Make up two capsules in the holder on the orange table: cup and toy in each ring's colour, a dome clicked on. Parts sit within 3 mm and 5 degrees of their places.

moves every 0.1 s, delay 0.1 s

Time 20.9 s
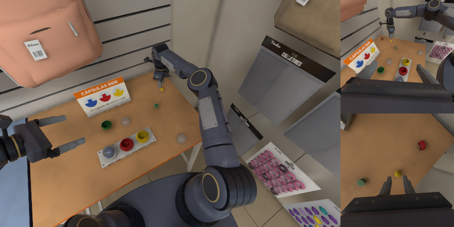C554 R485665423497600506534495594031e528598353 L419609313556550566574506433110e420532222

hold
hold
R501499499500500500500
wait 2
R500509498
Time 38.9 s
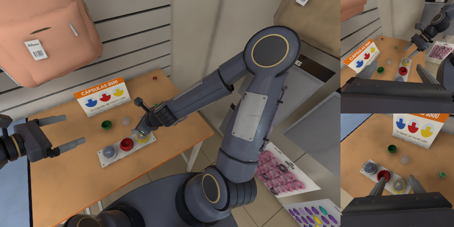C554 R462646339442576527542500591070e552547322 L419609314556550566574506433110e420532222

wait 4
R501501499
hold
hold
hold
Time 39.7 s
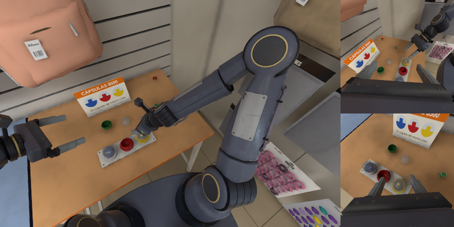C554 R462647339441576527542500591070e552547322 L419609314556550566574506433110e420532222

B500500502
B498498506
B497496513
B495495520
B493493527
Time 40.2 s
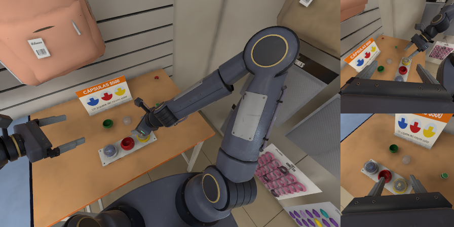C554 R462647339442577527542500591070e552547322 L419609314556550566574506433110e420532222

B491491535
B490489542
B489488547
B487486552
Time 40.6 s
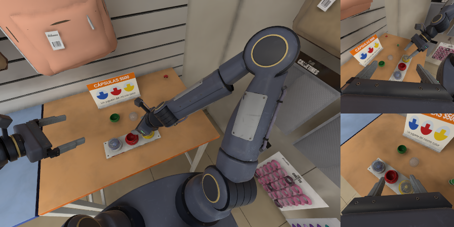C554 R462647339442576527542500591070e553547322 L419609313556550566574507433110e419532224

B486484559
B485482565
B484481569
B482480574
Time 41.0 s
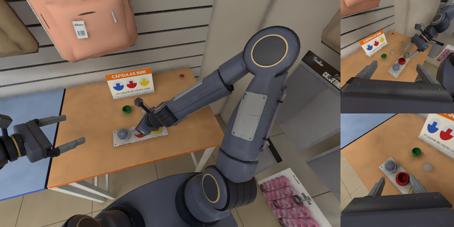C554 R462647339442577527542500591070e553547321 L419609314556550566574506433110e419532225

B482479577
B481478580
B480477585
B480477586
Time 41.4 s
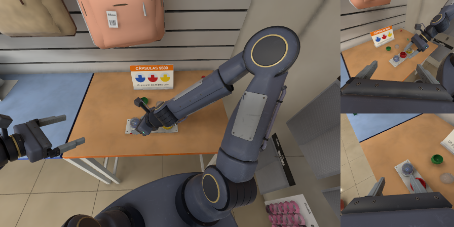C554 R462647339442577527542500591070e552547322 L419609314556550566574506433110e420532222

B480476588
B479475589
B479475588
B479475591
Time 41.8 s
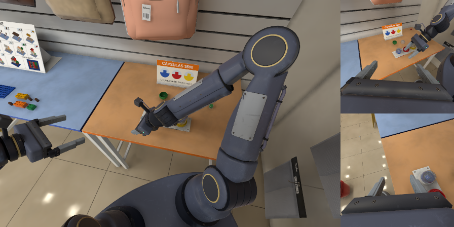C554 R462647339442577527542500591070e552547323 L419609314556550566574506433110e420532223

B479475591
B480476588
B480476586
B481477583
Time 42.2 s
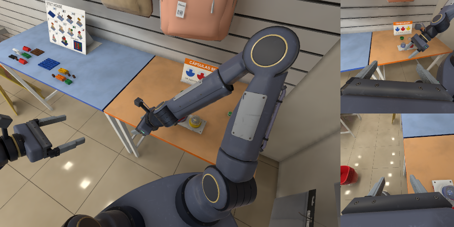C554 R462647339442577527542500591070e553547322 L419609314556550566574507433110e418532226

B481478581
B482480577
B483481571
B484481569
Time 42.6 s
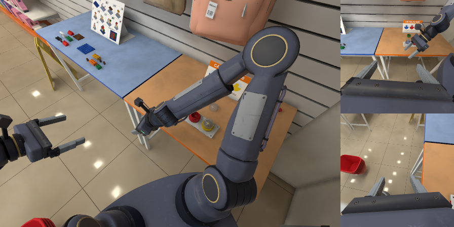C554 R462647339442577527542500591070e553547322 L419609314556550566574506433110e418532225

B485483562
B486484559
B488486552
B489488545
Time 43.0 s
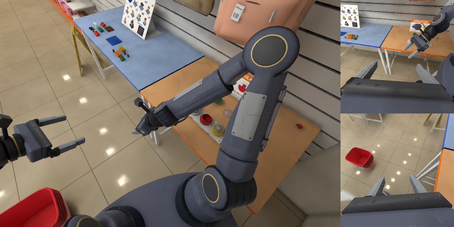C554 R462647339442576527542500591070e552547322 L419609314556550566574507433110e419532224

B490490539
B492492532
B494493526
B495495519
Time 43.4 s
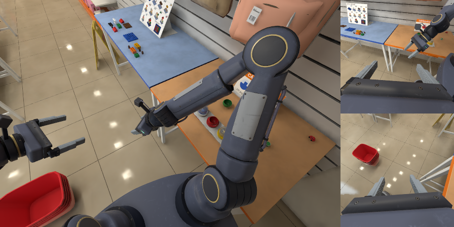C554 R462647339442576527542500591070e552547322 L419609314556550566574507433110e419532224

B497497512
hold
hold
hold
